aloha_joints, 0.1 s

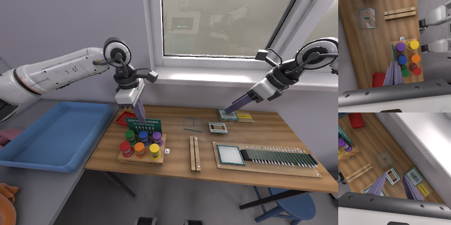R joints 125 58 -124 103 -70 59 -7, 525 -249 171, 30 30 -91, 70 -71 0, 59. L joints 89 36 -79 100 -86 96 -28, 459 127 140, -1 -9 -100, -100 4 0, 1. Torso joints 276. Base. Camera 152 4 489, 72 3 -70, 5 -100 0
[1.556, 0.626, -1.372, 1.737, -1.501, 1.678, -0.495, 0.01, 2.184, 1.013, -2.161, 1.795, -1.225, 1.024, -0.123, 0.46, 0.276, 0.000, 0.000, 0.000]

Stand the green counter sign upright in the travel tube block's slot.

[1.550, 0.615, -1.381, 1.727, -1.513, 1.676, -0.496, 0.04, 2.184, 1.013, -2.161, 1.794, -1.225, 1.024, -0.123, 0.46, 0.276, 0.000, 0.000, 0.000]
